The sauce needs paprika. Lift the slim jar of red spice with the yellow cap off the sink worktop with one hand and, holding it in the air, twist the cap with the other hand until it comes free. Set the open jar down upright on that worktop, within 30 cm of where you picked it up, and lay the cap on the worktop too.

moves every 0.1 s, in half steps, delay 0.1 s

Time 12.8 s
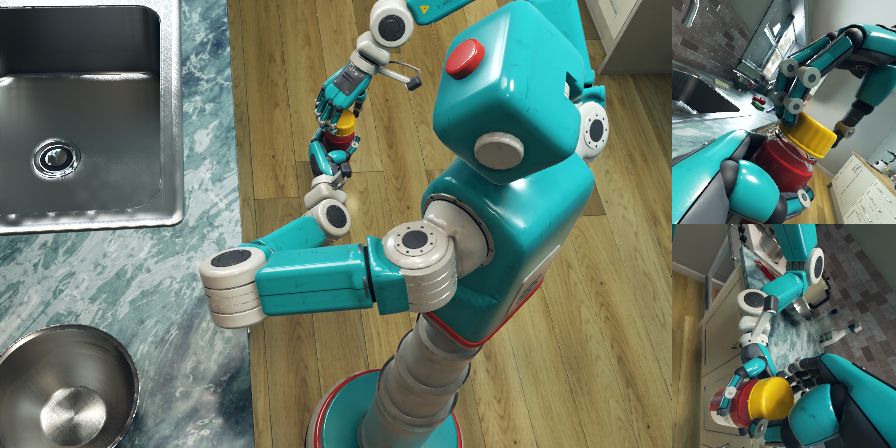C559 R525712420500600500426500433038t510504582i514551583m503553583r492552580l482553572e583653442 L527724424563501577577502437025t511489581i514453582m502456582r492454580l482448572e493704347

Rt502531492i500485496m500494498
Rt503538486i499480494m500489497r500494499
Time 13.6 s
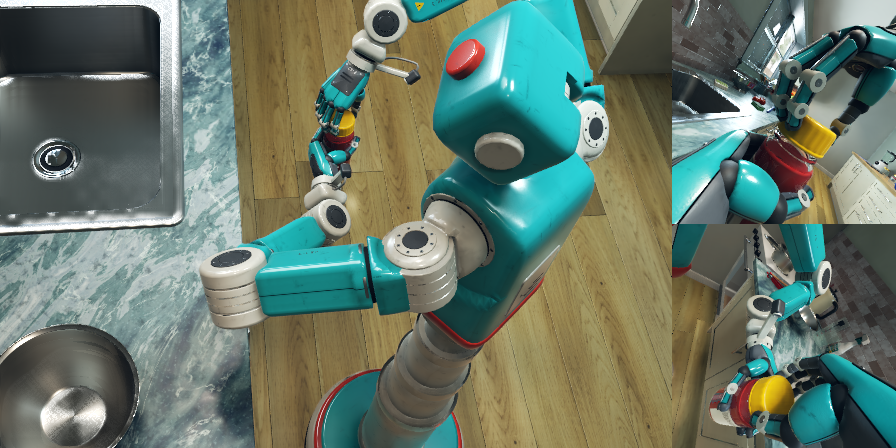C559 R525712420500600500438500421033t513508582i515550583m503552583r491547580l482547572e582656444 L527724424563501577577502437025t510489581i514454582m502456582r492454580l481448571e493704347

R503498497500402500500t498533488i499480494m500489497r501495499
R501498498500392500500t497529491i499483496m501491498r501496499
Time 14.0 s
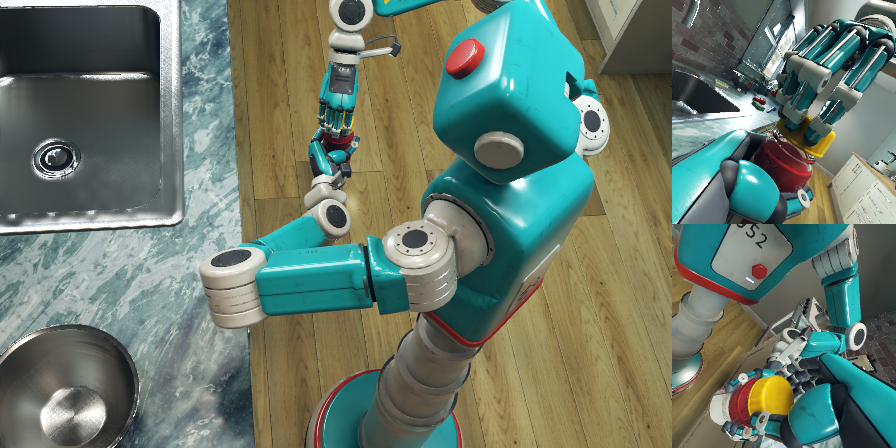C559 R525712421500600500501500400033t512507582i515550583m502552583r492547580l482546572e572665444 L527724424563501577577502437025t510489581i514454582m502456582r492454580l481448571e493704347

R503500497500388500500t499537485i499479493 L504500499500500500500
R503498497500388500500
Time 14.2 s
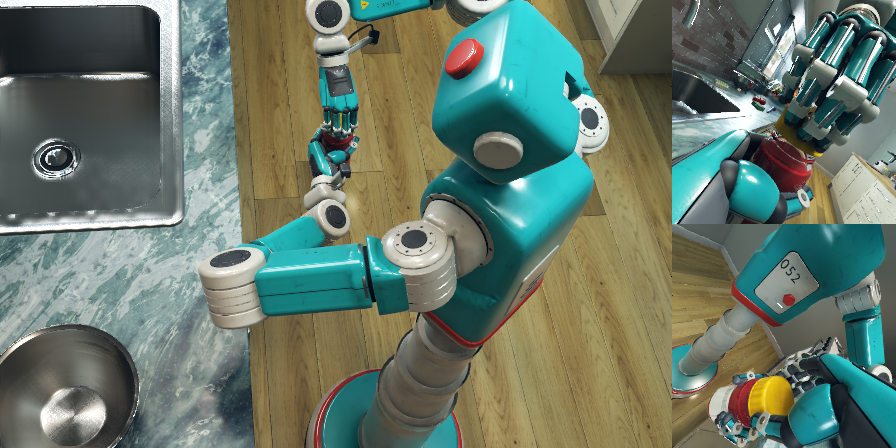C559 R525712421500600500541500409034t512507582i514550583m502552583r492547580l482546572e566668441 L527724424563501577577502437025t510489581i514454582m502456582r492454580l481448571e493704347

R503498495500388500500m501488496
R505498497500388500500r500494498e463518464
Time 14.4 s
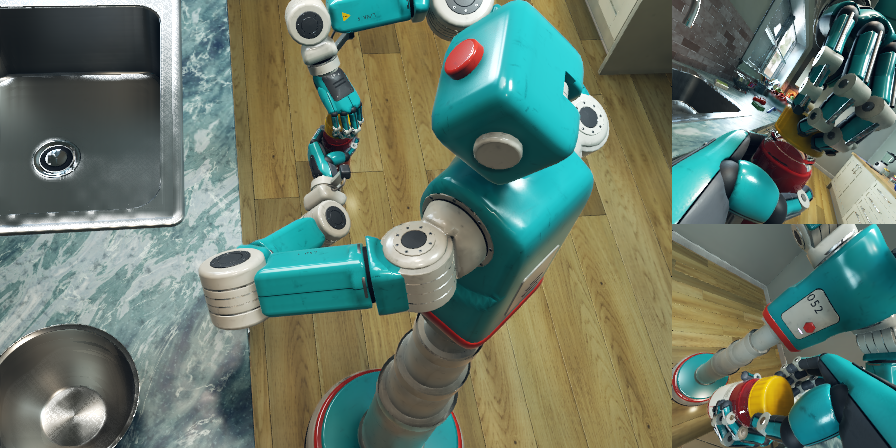C559 R525712421500600500573500432033t511507582i516550583m503552583r492548580l482546572e560670437 L526724424563501577577502437024t510489581i514454582m502456582r492454580l481448571e493704347

R505498497500388502500 L504500501
R505498497500388502500e485488473
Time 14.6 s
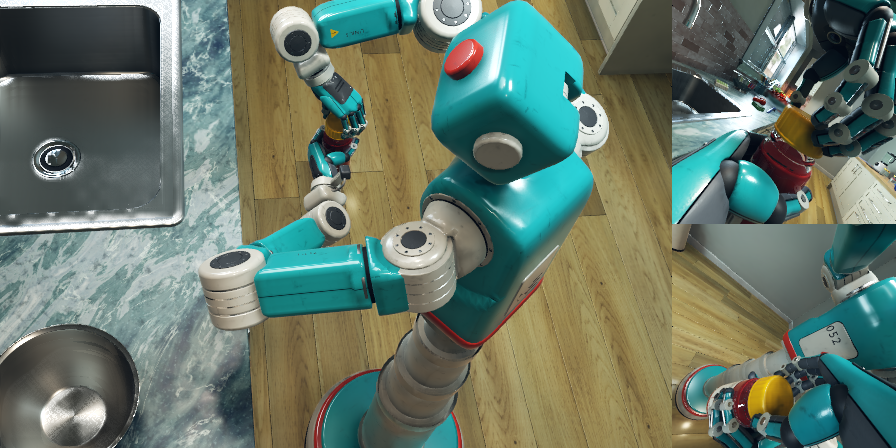C559 R524712420500600500594500467033t511507582i516549583m504552583r492548580l482546572e556671433 L526724424563501577577502437024t509489581i515454582m502456582r492453580l482448571e493704347

R505498497502388501500 L505500503
R505498497502388500500 Lt504469490i499513497m501510496r500506498l500505501
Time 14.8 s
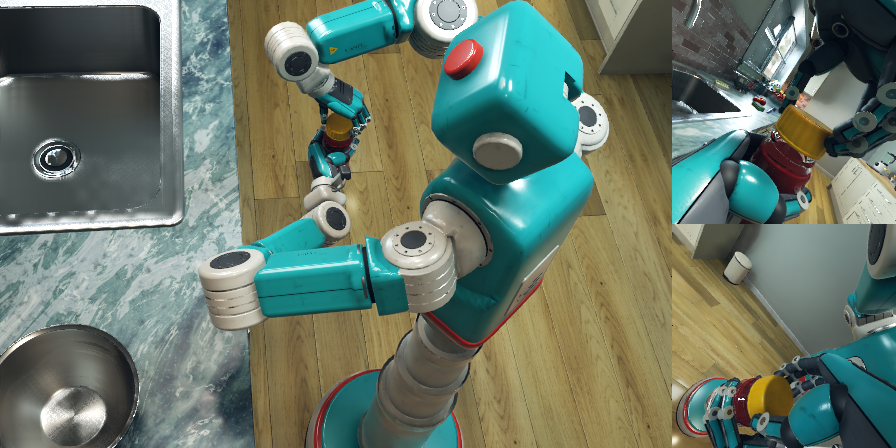C559 R524712420500600499600500506033t511507582i516549583m504552583r492547580l482546572e555671430 L527724424563501577577502437024t508489581i515455582m502456582r492453580l482447571e493704347

R505498497500388500500e508494506
R503498497500388502500 L503500503
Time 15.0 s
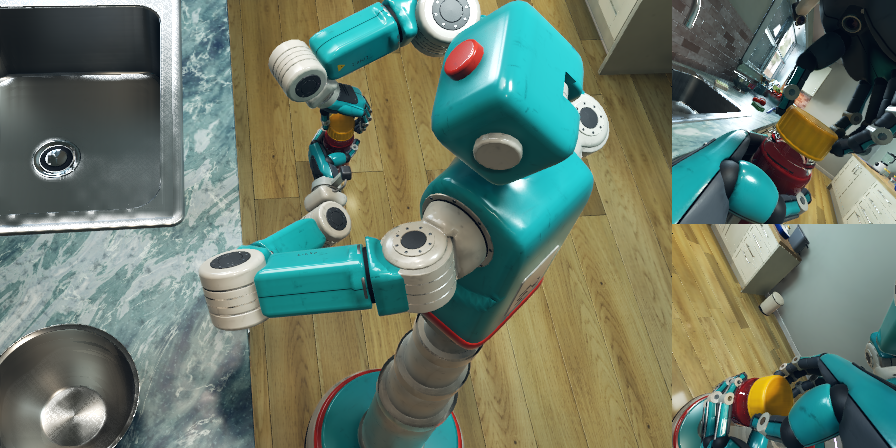C559 R525712420500600500593500536033t511507582i516549583m504552583r492547580l482546572e555668429 L527724424563501578577503437024t508490581i515455582m502456582r492453580l482447571e493704347

R503498497500386502500e524462507 Lt506468490l500504500
R505498497500386502500e533444502 L502500501
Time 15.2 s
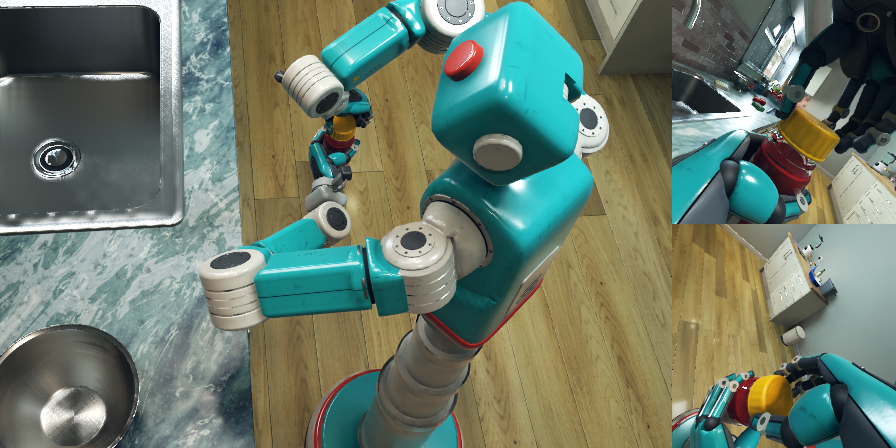C559 R524712420500600500564500576033t511508582i517550583m504552583r492548580l482546572e556668431 L527724424563501578577503437025t507490581i515455582m502456582r492453580l482447572e493705347

R507498496500388500500
R506498499500388500500 L502500501
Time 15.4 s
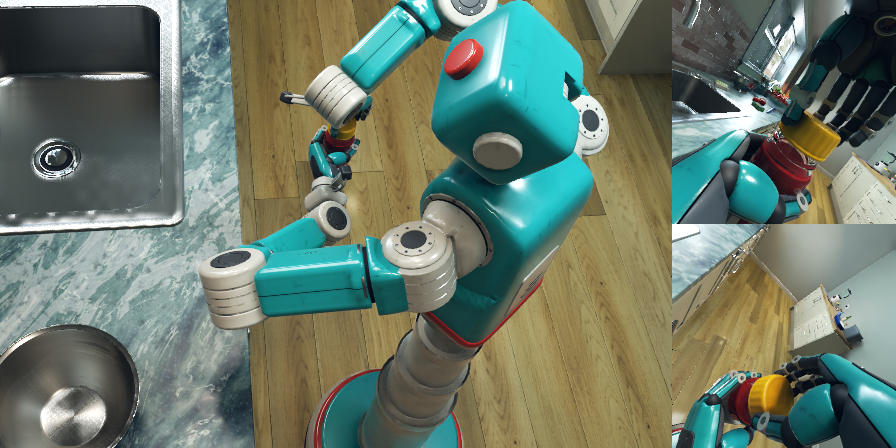C559 R524712420500600500538500592033t511508582i517550583m504552583r492548580l482546572e560662431 L527724424563501578577503437025t508490581i515455582m502456582r492453580l482447572e493704347

R504498499498386500500 Lt507468489i498514496l499504501
R506500499498386500500
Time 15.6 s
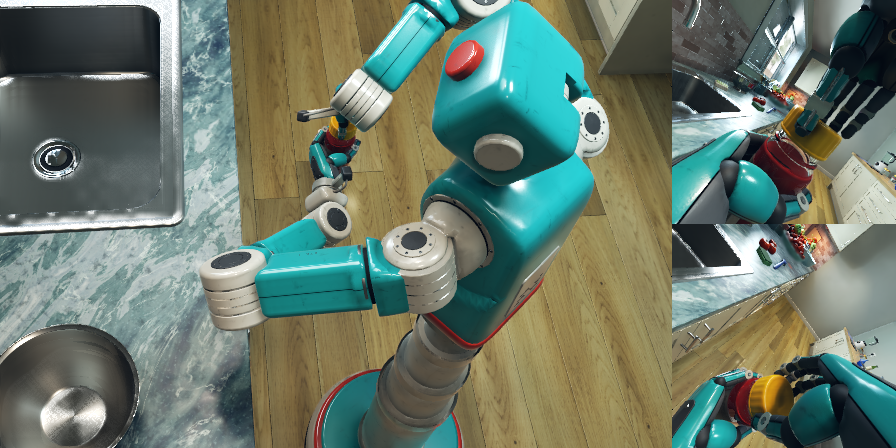C559 R524712420500600500489500599033t510508582i517550583m504552583r492548580l482546572e564660435 L527724424563501578577503437025t508490581i515454582m502456582r492453579l483447571e493705347

R505500497500386500500
R507498496500388500500 L500500500
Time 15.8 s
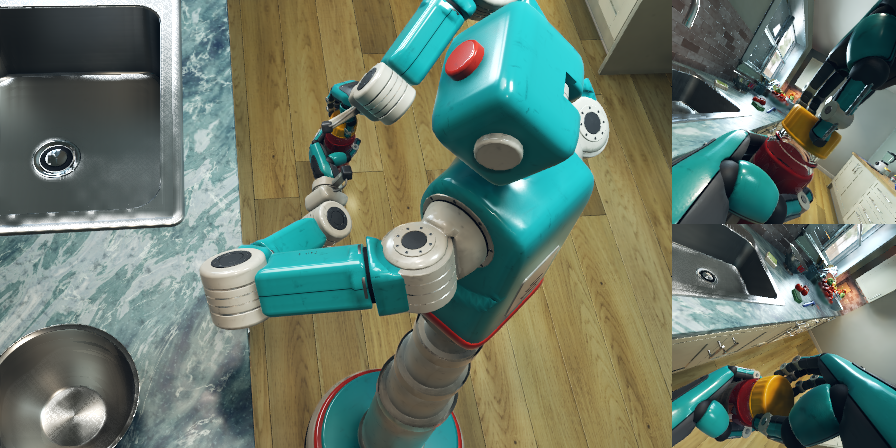C559 R524712420500600500459500591033t510508582i517550583m504553583r492548580l482546572e570660440 L527724424563501577577503437025t509490581i514454582m502456582r492454579l482447572e493705347

R507498496498388500500 L500502500
R505500497498396500500t504536486i497479493m499486496r502493498 L502504500
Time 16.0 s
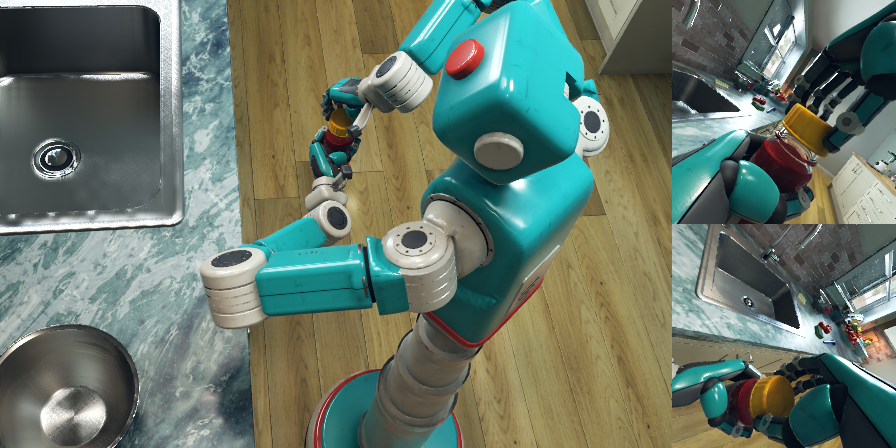C559 R524712420501600500420500560033t508508582i517550583m504553583r492549580l482546572e576662445 L527724424563501577577503437025t510490581i513454582m502456582r492454579l482448572e493705347

R506500499500412502500 L501504498
R503498497500440502500 L500504498
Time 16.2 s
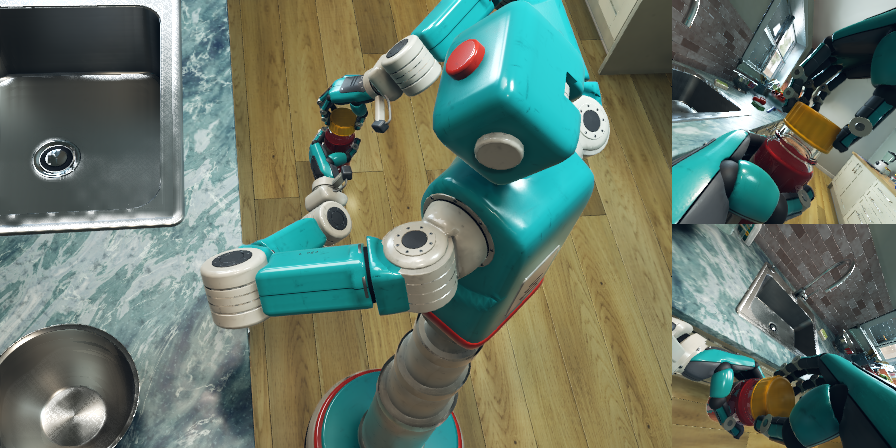C559 R525712420501600500406501534033t508508582i517550583m504553583r492550580l482546572e582666449 L527725424563501577577503437024t511490581i513454582m502457582r492454579l482448572e493705347

R503498497499472502500 Lt502469490i500516495
hold
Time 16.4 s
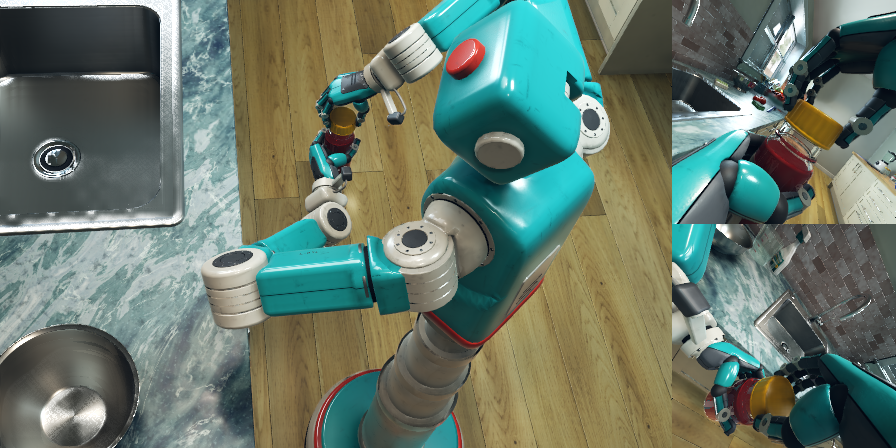C559 R525712421500600501400500506033t509508582i516550583m503553583r493549580l482546572e585668451 L527725424563501577577502437024t512489581i513453582m502457582r492455579l481449572e493705347

Rt505536485r500494499
hold
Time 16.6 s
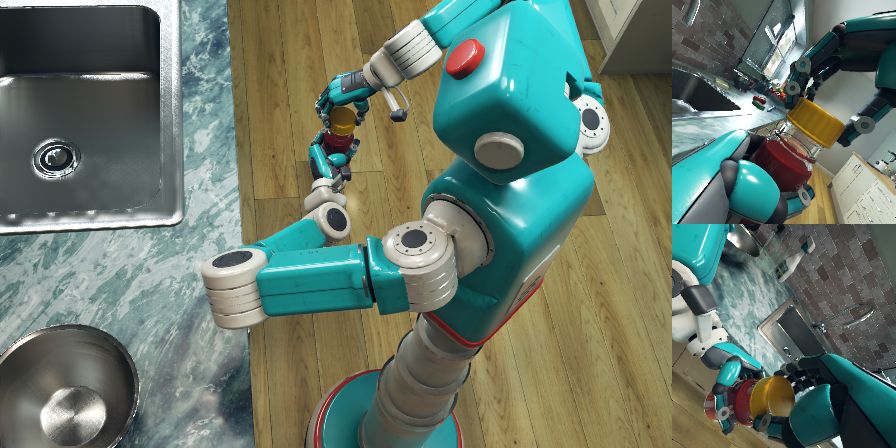C559 R525712421500600500400500499033t509508582i516550583m503553583r493549580l482546572e586668452 L527726424563501577577502437024t511489581i512454582m502457582r492455579l481449572e493705347

R503498497
R503490497 L501500498
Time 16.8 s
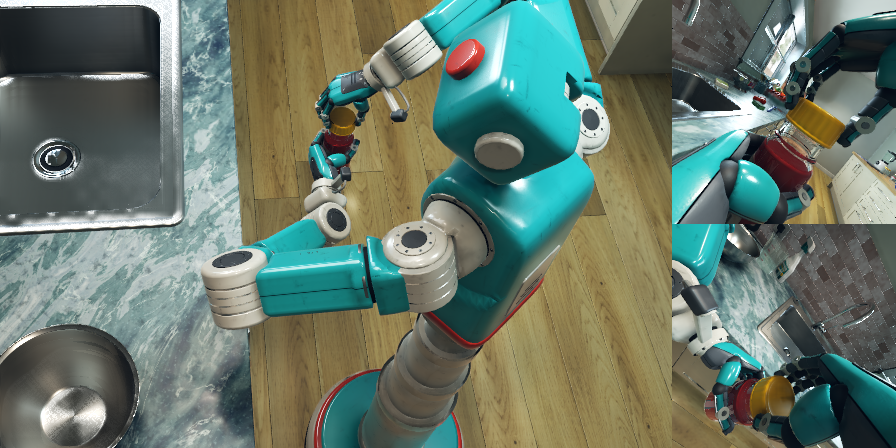C559 R525712420500600500400500499033t509508582i516550583m503553583r492549580l482546572e586668452 L527726424563501577577502437024t511489581i512454582m502457582r492455579l481449572e493705347

R503482495t505536485i497478492r501493499 L499502496500498500500
R494484491 L490504482500490500500t501469490i501515496r500504499l501501500
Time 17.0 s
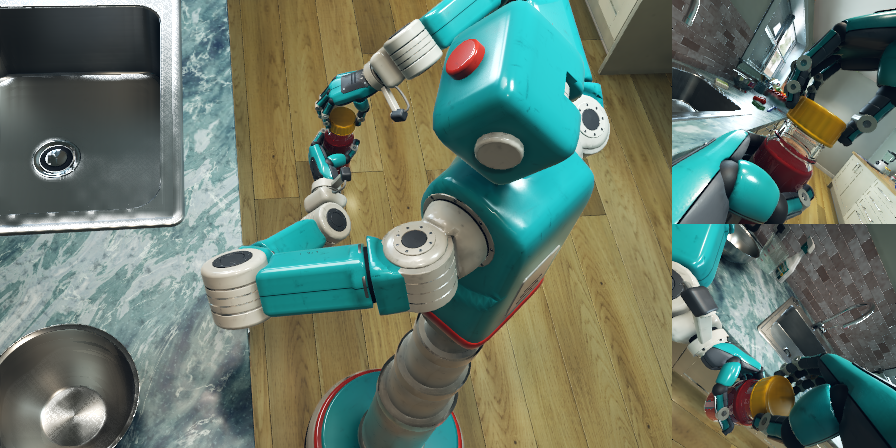C559 R525711420500600500400500499033t510508582i516550583m503553583r492549580l482546572e586668451 L527726424563501577577502437024t511489581i512454582m502457582r492455579l481449572e493705347

R483494488500502502500e477490491 L475504465500482500500
R468504479499504502500e459494485 L454506443500474500500
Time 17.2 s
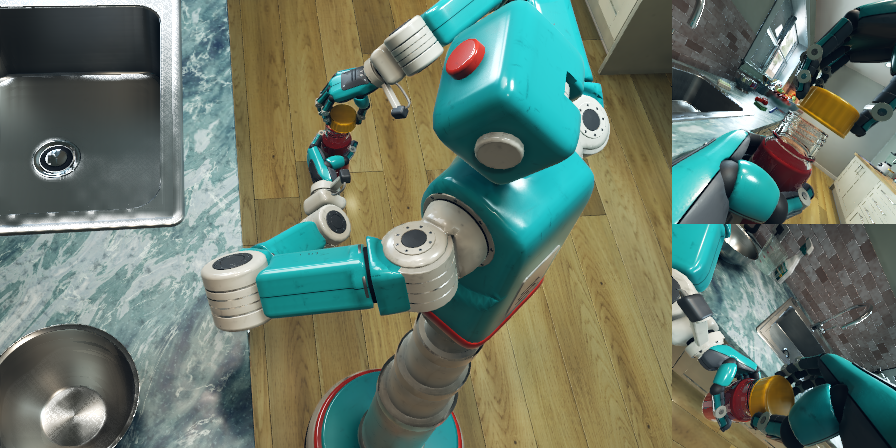C559 R524710420500600500400500499033t511508582i515550583m503552583r492548580l482546572e586667451 L526726424562501578578502438024t511489581i512453582m502456582r492455579l481449572e494705346

R454510472499504502500 L439510426502468500500
R440520465499504504500 L431512416502466500500
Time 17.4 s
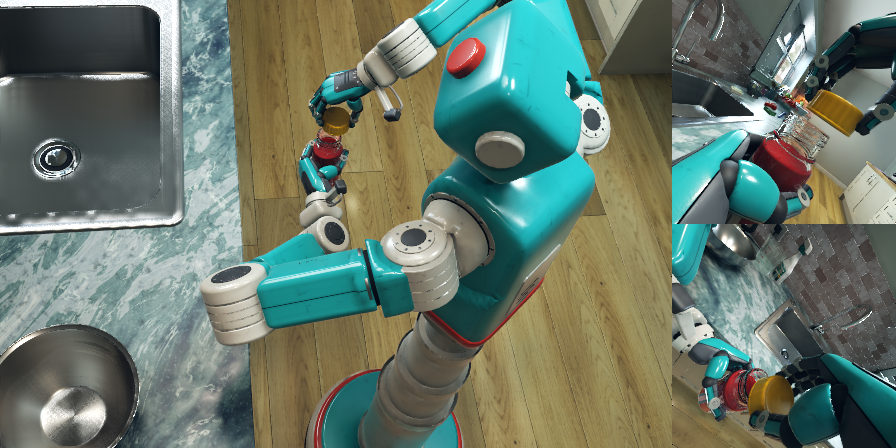C559 R521710418499600500400499501033t513508582i514550583m502552583r492547580l482546572e582666449 L521727418553501584584502446024t511489581i514453582m502456582r492454579l482448572e494705340

R433526460499504504500t500537485i499478493r501495499 L431512416500466500500
R431534461499504504500 L431512418500466500500
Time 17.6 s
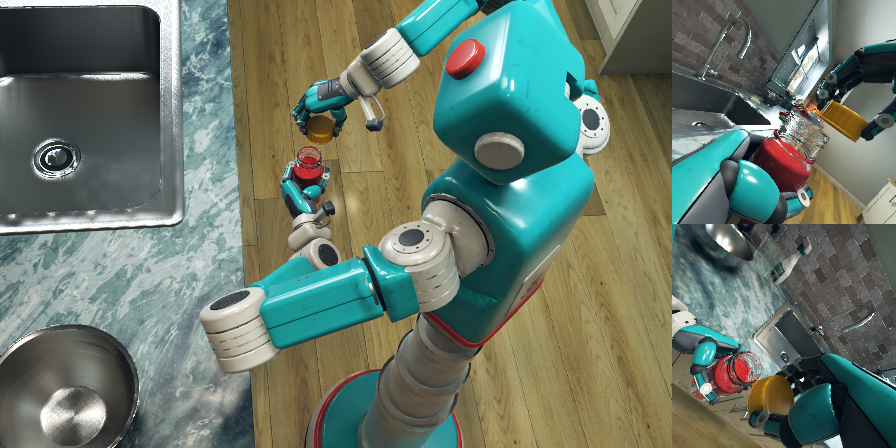C559 R514712415498600499400498502033t513508582i514550583m502552583r492547580l482546572e575667447 L513729409542500591591502458024t510489581i514453582m502456582r492454579l482448572e496703331

R434540464499504504500 L434512419500466500500
R438546465499504504500 L434512419500466500500
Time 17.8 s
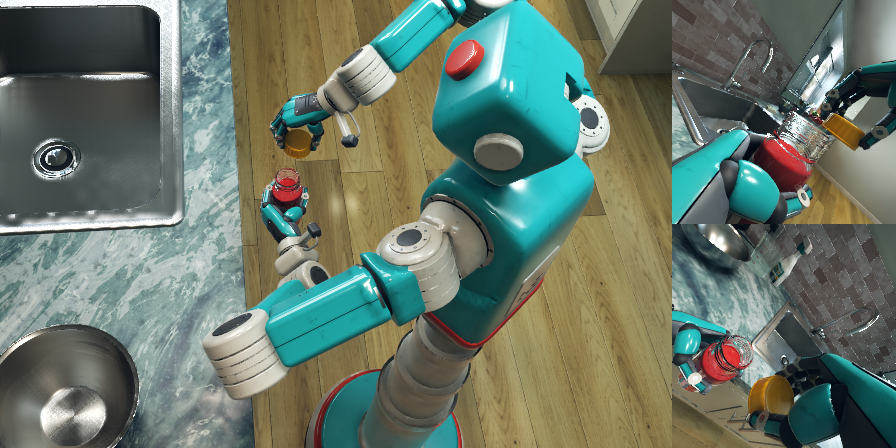C559 R506715410497600499400497504033t513508582i515550583m502552583r492547580l482546572e567669443 L505730400531500595595502469024t510489581i514453582m502456582r492454579l482448572e498701323

R443550466497504505500t499537485m501488496 L434512419500466500500
R445556468497504507500 L432510420500466500500t501470491l501502500
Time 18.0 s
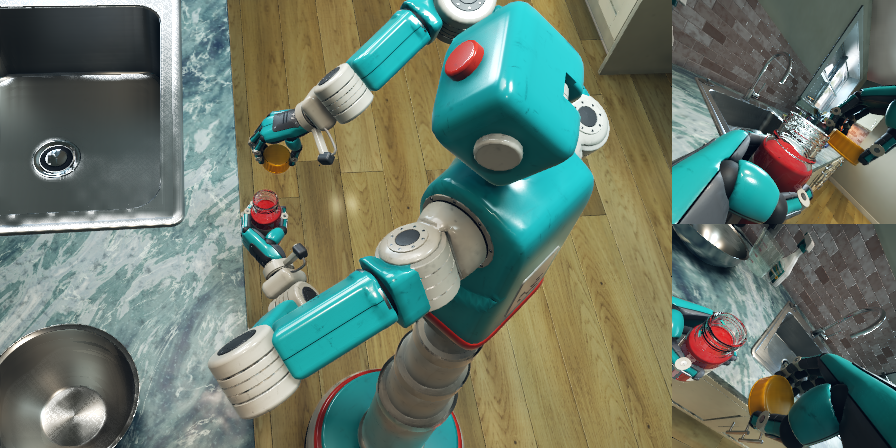C559 R501719407496600499400496505033t512508582i515550583m502552583r492547580l482546572e561673439 L499731393522501598598502478024t510489581i514453582m502456582r492454579l482448572e501698318

R448560471499504506500e455574459 L432512420500466500500e508488484
R452564472499504504500e466594459 L432516422500466500500e509488488
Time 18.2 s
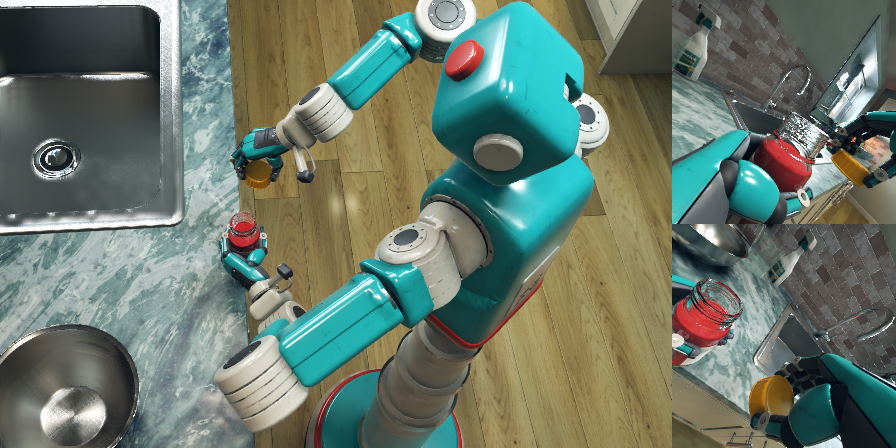C559 R493726403493600497400494507033t510508582i516550583m503552583r492548580l482546572e555678434 L490733383506500600600502494024t510489581i514453582m502456582r492454579l482448572e503696314

R458568477499504504500e474596453 L435520425500466500500e506498492
R464572480499504504500e481590445 L446530435500468500500
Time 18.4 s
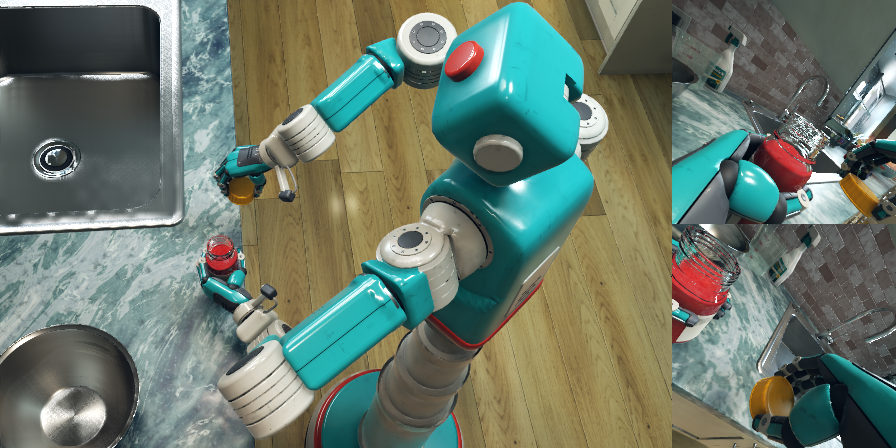C559 R487733400492600497401492508033t509508582i516550583m503552583r492549581l482546572e551688430 L482735374494500600600502506024t510489581i514453582m502456582r492454579l482447572e504694312

R469574481499504504500e492582438 L459536450500472500500
R480566486499504504500e494564442 L477538471500480500500
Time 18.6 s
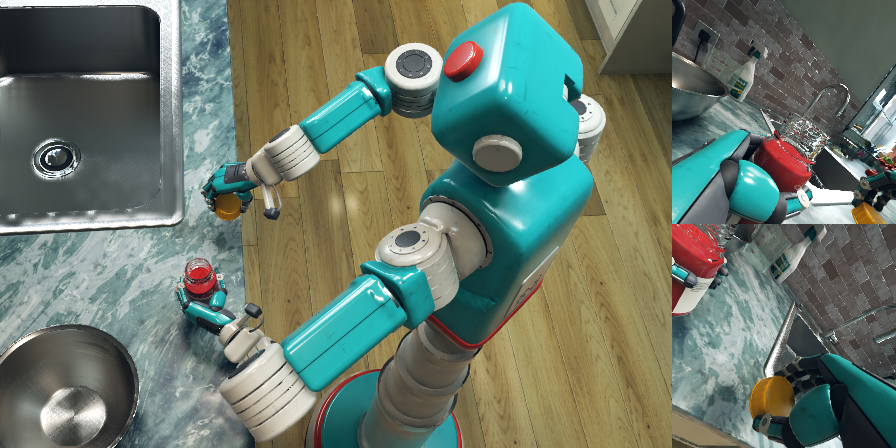C559 R484739398491600497401491509033t509508582i516550583m503553583r492549581l482546572e550697425 L477737368485500599599502515024t510489581i514453582m502456582r492454579l482447572e504695312

R490554492499504504500t504536485r501492498e497542453 L491534488500486500500e491530523
R497538497499504504500 L500526498e495526515
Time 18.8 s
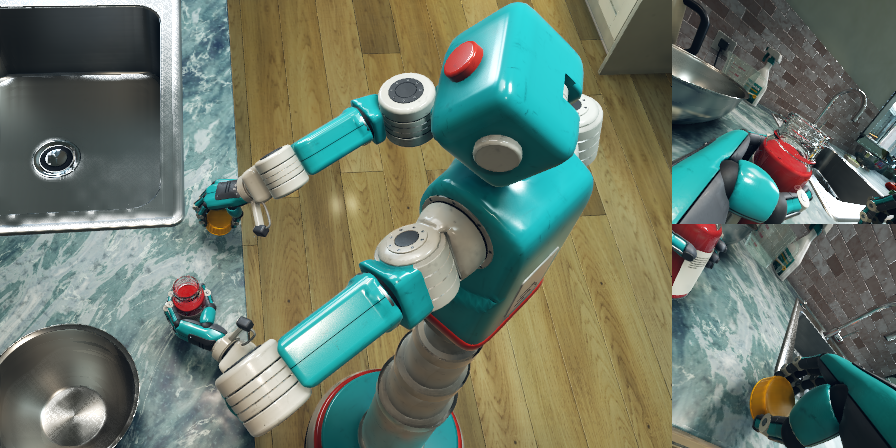C559 R480748396489599497401490511033t509508582i516550583m503553583r492549581l482546572e549704419 L472742362475500597597502525024t510489581i514453582m502456582r492454579l482447572e502697315

R501524498499504504500 L502516500
R504510499 L502504500500498500500
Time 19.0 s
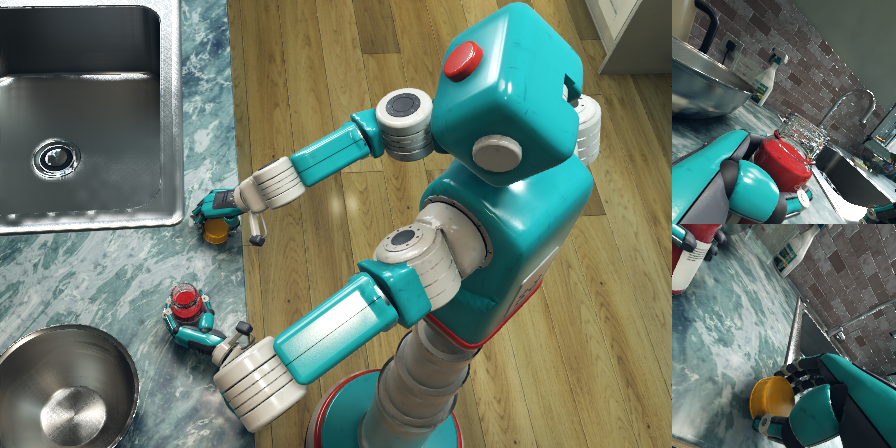C559 R479752395488599497401489512033t509508582i516549583m503552583r492549581l482546572e549707416 L471745362472500596596502528024t510489581i514453582m502456582r492454579l482447572e502700316

R504502499
hold
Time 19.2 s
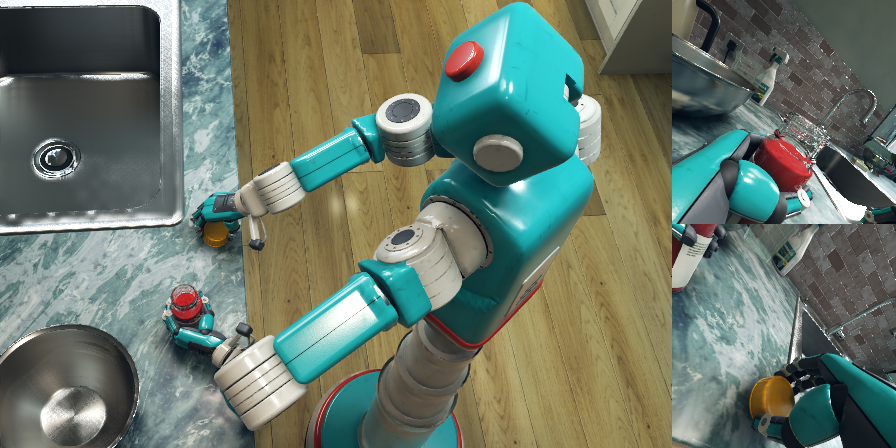C559 R479755395487599496402487513033t510508582i516549583m503552583r492548580l482546572e549708415 L471746362471500596596502529024t510489581i514453582m502456582r492454579l482447572e502700317

hold
L504500501
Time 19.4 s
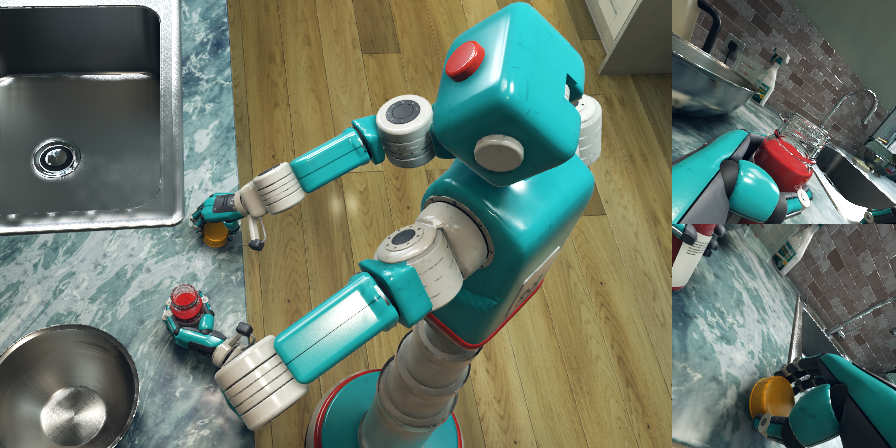C559 R478755395487599496402487513033t510508582i516549583m503552583r492548580l482546572e549708414 L471746362471500596596502529024t510489581i514453582m502456582r492454579l482447572e502700317

hold
Rt505537485r501493498
R504498501
hold
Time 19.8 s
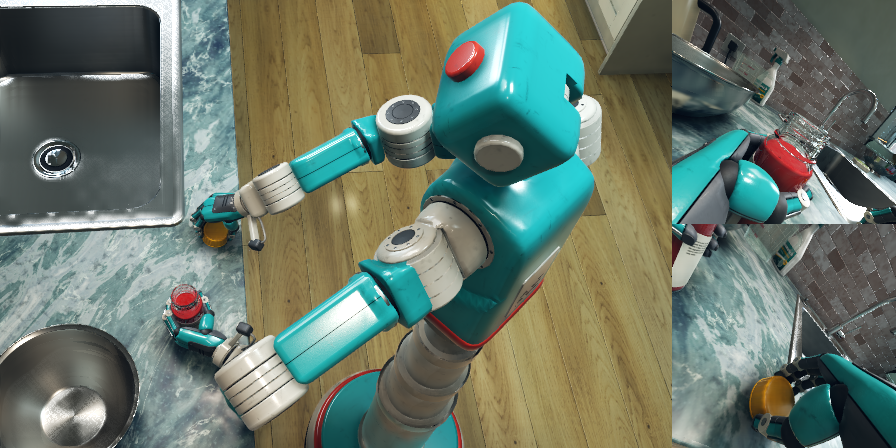C559 R478755395487599496402487513033t510508582i516549583m503552582r493548580l482546572e549708414 L471746362471500596596502529024t510489581i514453582m502456582r492454579l482447572e502700317

hold
R506498501
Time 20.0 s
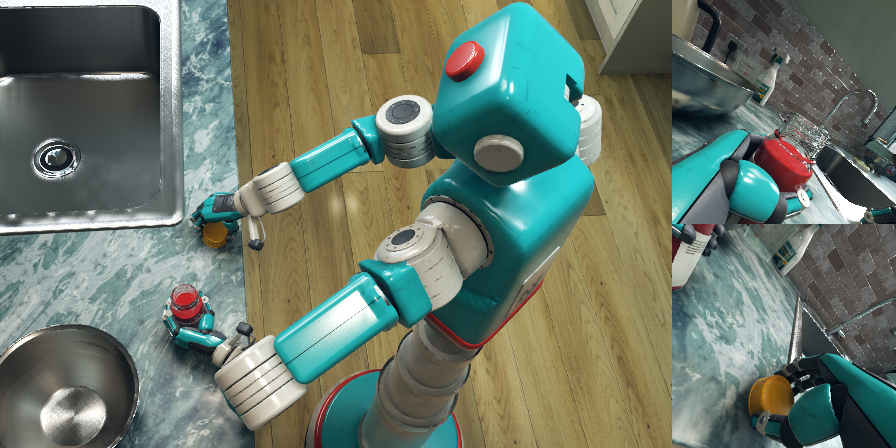C559 R478755395487599496402487513033t512508582i516550583m503552582r493547580l482546572e549708414 L471746362471500596596502529024t510489581i514453582m502456582r492454579l482447572e502700317

hold
hold
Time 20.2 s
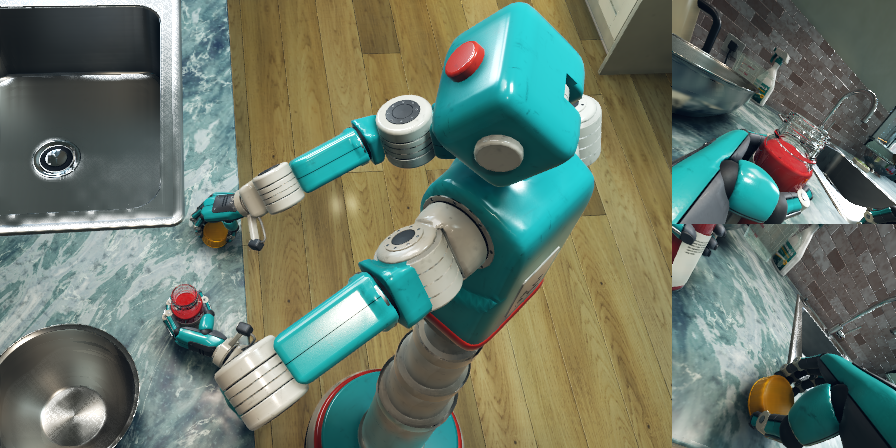C559 R478755395487599496402487513033t512508582i516550583m503552582r493547580l482546572e549708414 L471746362471500596596502529024t510489581i514453582m502456582r492454579l482447572e502700317

Rt501537485m500488497r501495499 L502498500l499502500
L502498500500500500500
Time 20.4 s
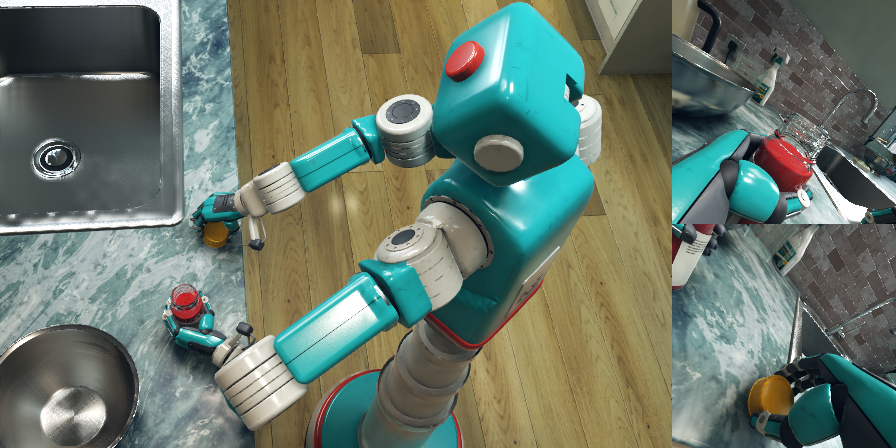C559 R478755395487599496402487513033t513507582i516550583m503552582r493547580l482546572e549708414 L471746362471500596596502529024t510489581i514453582m502456582r492454579l482447572e502700317

L504498501
hold
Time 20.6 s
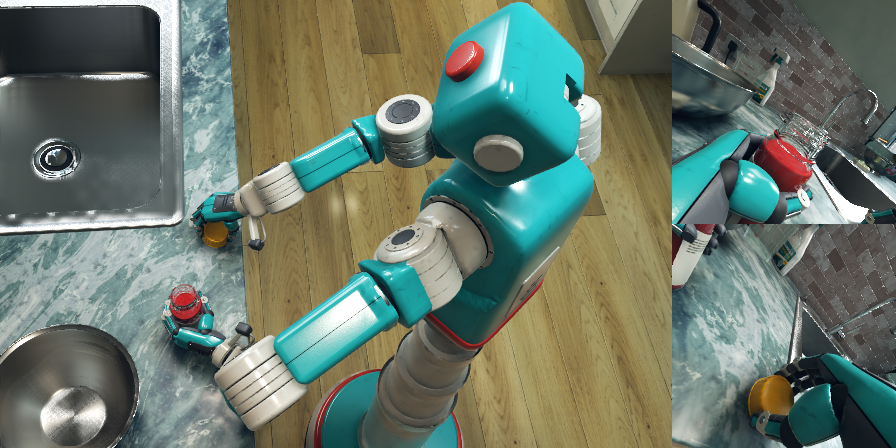C559 R478755395487599496402488513033t512507582i516550583m503552583r493548580l482546572e549708414 L471746362471500596596502529024t510489581i514453582m502456582r492454579l482447572e502700317

hold
hold
hold
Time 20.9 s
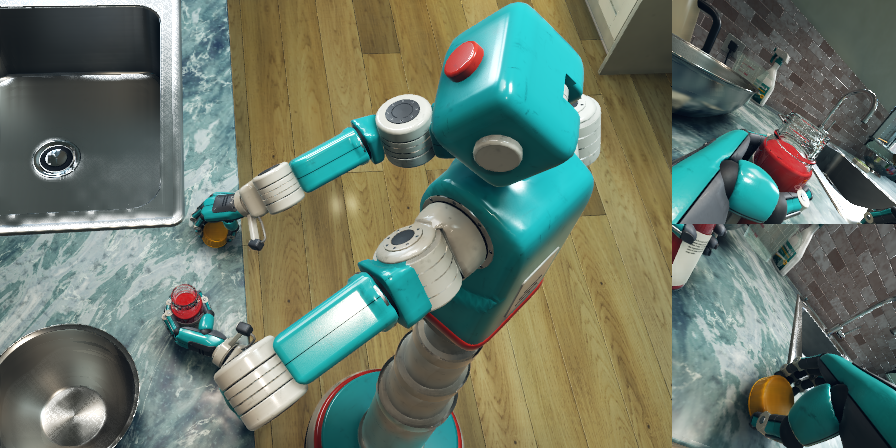C559 R478755395487599496402487513033t512508582i516550583m503552583r493548580l482546572e549708414 L471746362471500596596502529024t510489581i514453582m502456582r492454579l482447572e502700317

hold
Rt500537485m501488497
hold
Lt502473492i499514497m501509496l500503500
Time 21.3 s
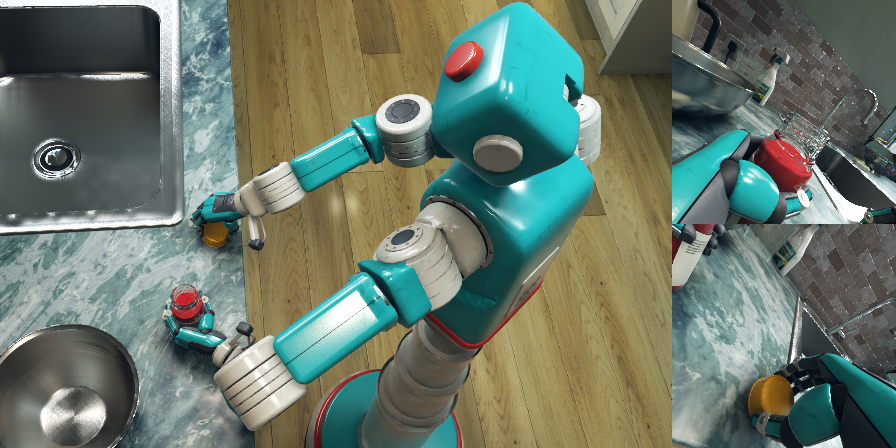C559 R478755395487599496402487513033t512508582i516550583m503552583r493548580l482546572e549708415 L471746362471500596596502529024t510489581i514453582m502456582r492454579l482447572e502700317

R506500501 Lt500487498i500506499m501504498r500502500l500501500
R506504501 Lt500501500i501500500m500499500r500499500l500499500
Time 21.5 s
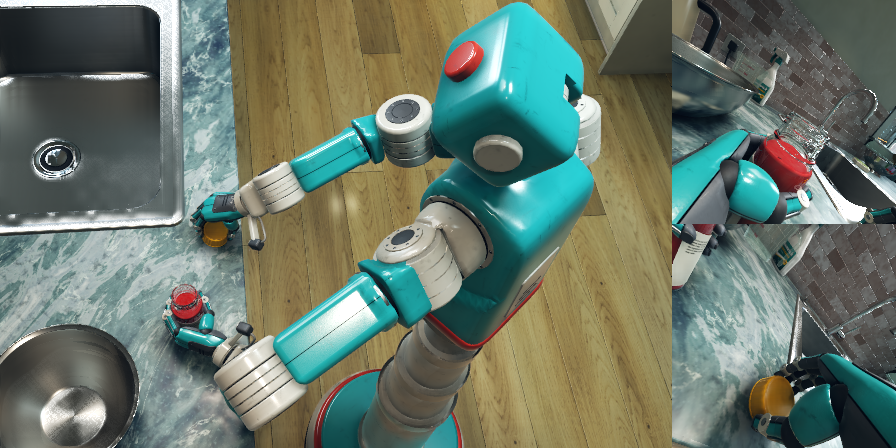C559 R478755395487599496402487513033t510508582i516549583m504552583r493549580l482546572e549708415 L471746362471500596596502529024t510489581i514453582m502456582r492454579l482447572e502700317

R504508499 Lt500503500i500498500m499498500r500497500l500497500
R504508499 Lt500504500i500496500m499496500r500496500l500495500
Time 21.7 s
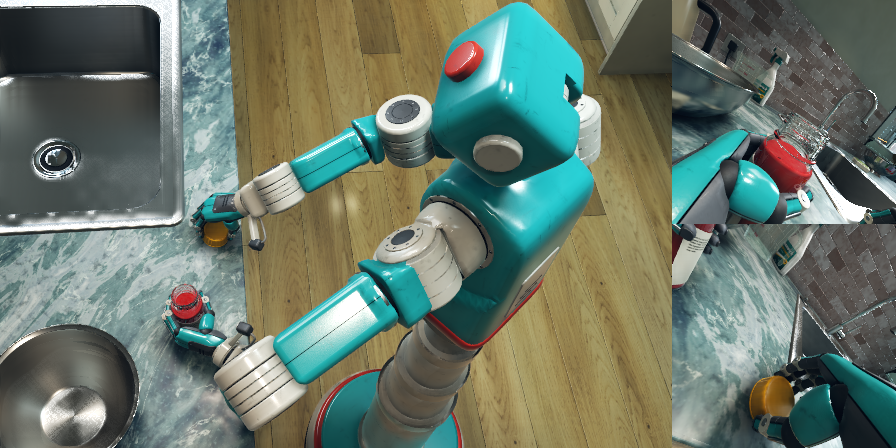C559 R478755395487599496402488513033t509508582i516549583m504552583r493549580l482546572e549708414 L471746362471500596596502529027t510490581i514452582m503455582r492453580l482447571e502700317

R506506501t504537485 Lt500511500i500487500m500485500r500488500l499489498
R506498501 Lt500518499i500481500m500477500r500483501l500486496
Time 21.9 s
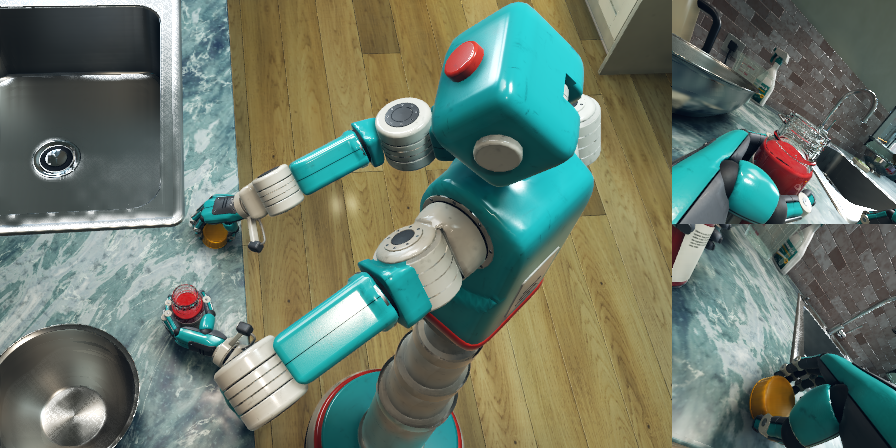C559 R478756395487599496402487513033t509508582i516549583m504552583r493549580l482546572e549709413 L471746362471500596596502529031t510493581i514450582m502453582r492451580l482444572e502700317

Lt500514500i500483500r500484500l500491496
Lt500506500i500492500
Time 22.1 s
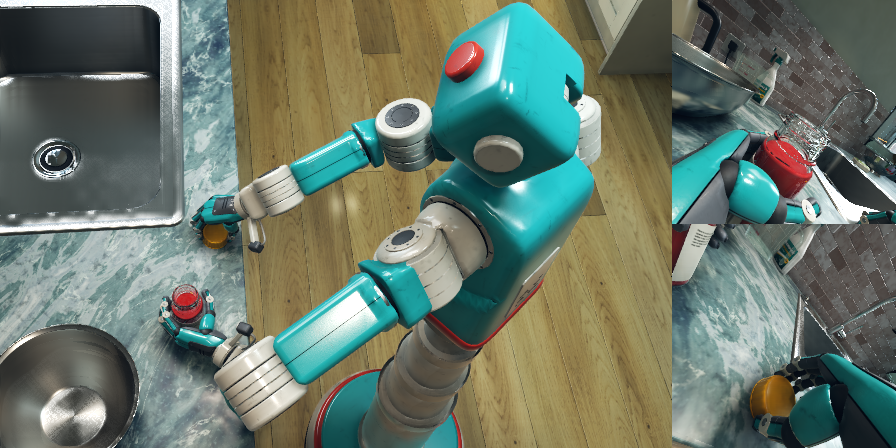C559 R478756395487599497402488513033t509508582i516550583m505552583r493549580l482546572e549709413 L471746362471500596596502529052t510502581i514439583m502441583r491442580l481435570e502700317

Rt505537485 Li500498500r500494500
hold
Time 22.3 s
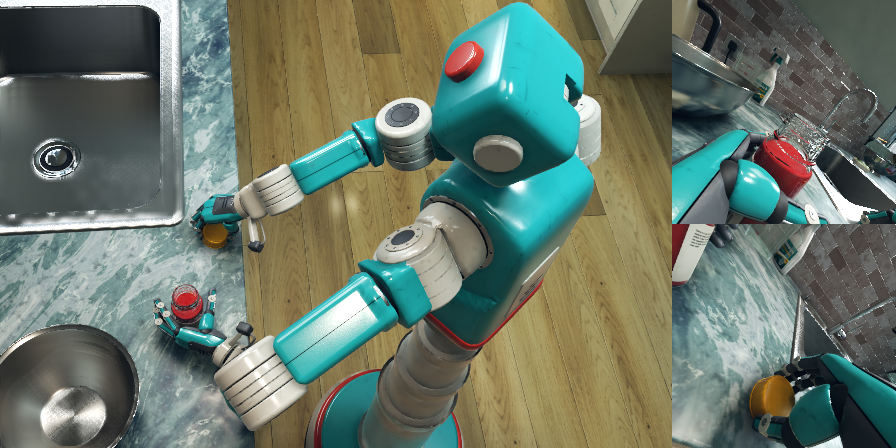C559 R478756395487599496402488513033t509508582i516550583m505552583r493549580l482546572e549709413 L471746362471500596596502529063t510509581i514431582m502431583r491433580l482433569e502700317

Lr500498500
Rt505535487m499489497r500494499
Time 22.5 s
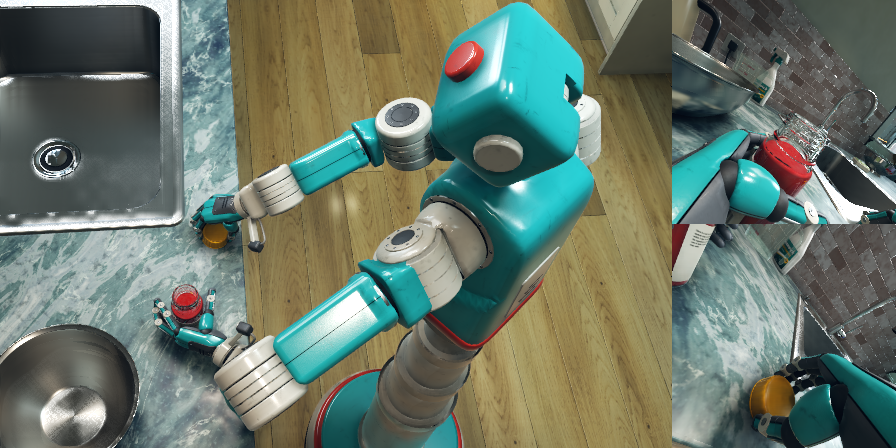C559 R478756395487599496402488513033t510508582i516550583m505552583r493549580l482546572e549709413 L471746362471500596596502529063t510508581i514431582m502430582r491430581l482433569e502700317

Rt502517497i498491498m500495499r500498500 L506498490
Rt499500500i500501500m500501500r500501500 L509498479
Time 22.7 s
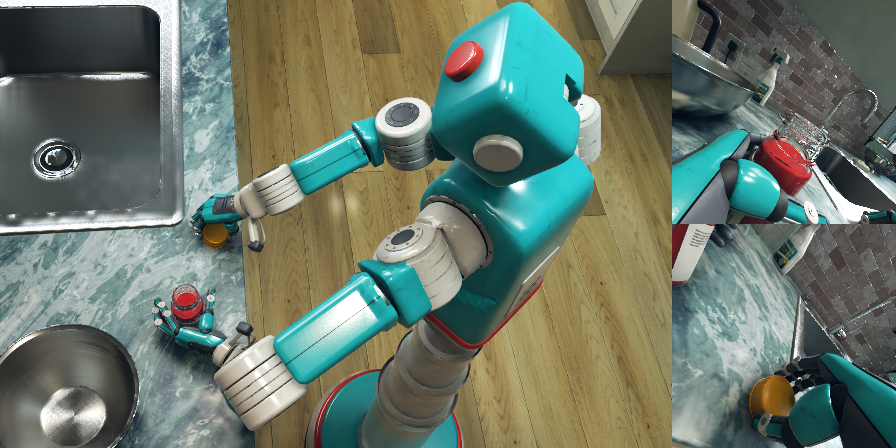C559 R478756395487599496402488513033t510508582i516550583m504552583r493549580l482546572e549709413 L471746362471500596596502529063t510508581i514432583m502430582r491430580l482433569e502700317

Rt499497500i500503500m501503500r501503500l500503500 L514498464
Rt500496499i501504500m501504500r501505500l500505500 L518498453
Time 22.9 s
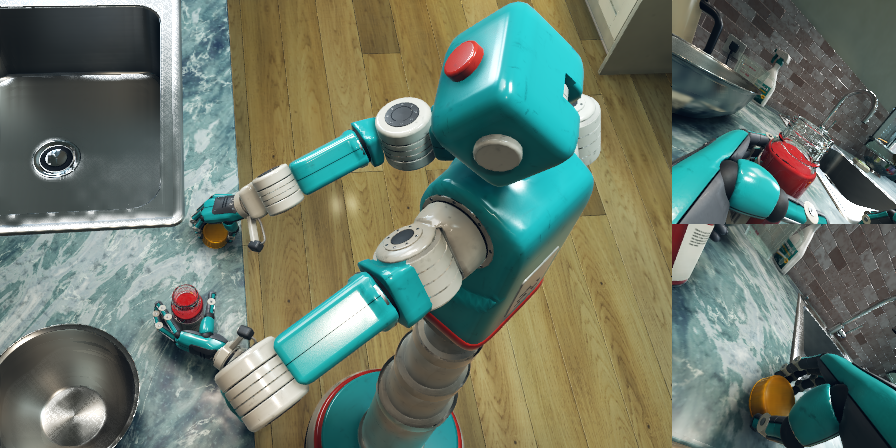C559 R478756395487599496402488513035t510507582i516551583m504553583r493549580l482546572e549709413 L472746360471500596596502529063t510508581i514432583m502430582r491430580l482433569e502700316

R506490499t500488499i500512500m500512500r500509500l500514499 L520496444
R508478500t500486499i499513500m499515500r499516500l500516497 L521492442
